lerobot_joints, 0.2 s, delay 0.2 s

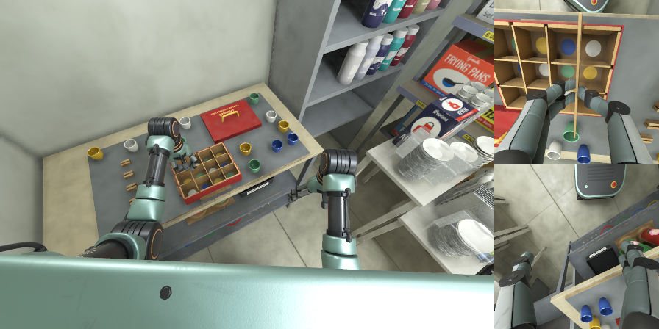R joints -1 -5 112 -6 -111 -92, 401 -215 1009, 0 0 -100, 0 100 0, 126, tips 0 -75 146, 12 74 147, -12 74 147. L joints 18 4 84 7 -100 -60, 521 254 986, 3 -5 -100, -50 86 -6, 0, tips 0 8 144, 12 -6 146, -12 -6 146. Torso joints 930. Base. Camera 121 4 1677, 52 2 -85, 4 -100 0
{"right_j1.pos": -1.1, "right_j2.pos": -5.4, "right_j3.pos": 112.0, "right_j4.pos": -5.7, "right_j5.pos": -110.8, "right_j6.pos": -92.1, "right_grip.pos": 100, "right_thumb_x.pos": 0.0, "right_thumb_y.pos": -74.9, "right_thumb_z.pos": 145.6, "right_index_x.pos": 11.5, "right_index_y.pos": 73.7, "right_index_z.pos": 146.7, "right_middle_x.pos": -11.5, "right_middle_y.pos": 73.7, "right_middle_z.pos": 146.7, "left_j1.pos": 18.0, "left_j2.pos": 4.2, "left_j3.pos": 83.9, "left_j4.pos": 7.1, "left_j5.pos": -100.1, "left_j6.pos": -59.7, "left_grip.pos": 0, "left_thumb_x.pos": 0.0, "left_thumb_y.pos": 7.9, "left_thumb_z.pos": 144.4, "left_index_x.pos": 11.5, "left_index_y.pos": -6.3, "left_index_z.pos": 146.3, "left_middle_x.pos": -11.5, "left_middle_y.pos": -6.0, "left_middle_z.pos": 146.3, "t1.pos": 930.1, "forward.pos": 0.0, "left.pos": 0.0, "turn_left.pos": 0.0}

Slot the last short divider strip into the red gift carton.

{"right_j1.pos": -1.1, "right_j2.pos": -5.4, "right_j3.pos": 112.0, "right_j4.pos": -5.7, "right_j5.pos": -110.8, "right_j6.pos": -92.1, "right_grip.pos": 100, "right_thumb_x.pos": 0.0, "right_thumb_y.pos": -74.9, "right_thumb_z.pos": 145.6, "right_index_x.pos": 11.5, "right_index_y.pos": 73.6, "right_index_z.pos": 146.8, "right_middle_x.pos": -11.5, "right_middle_y.pos": 73.6, "right_middle_z.pos": 146.8, "left_j1.pos": 17.5, "left_j2.pos": 5.4, "left_j3.pos": 83.1, "left_j4.pos": 10.3, "left_j5.pos": -98.4, "left_j6.pos": -60.6, "left_grip.pos": 0, "left_thumb_x.pos": 0.0, "left_thumb_y.pos": -12.3, "left_thumb_z.pos": 132.7, "left_index_x.pos": 11.5, "left_index_y.pos": 9.9, "left_index_z.pos": 137.7, "left_middle_x.pos": -11.5, "left_middle_y.pos": 11.1, "left_middle_z.pos": 137.0, "t1.pos": 930.1, "forward.pos": 0.0, "left.pos": 0.0, "turn_left.pos": 0.0}
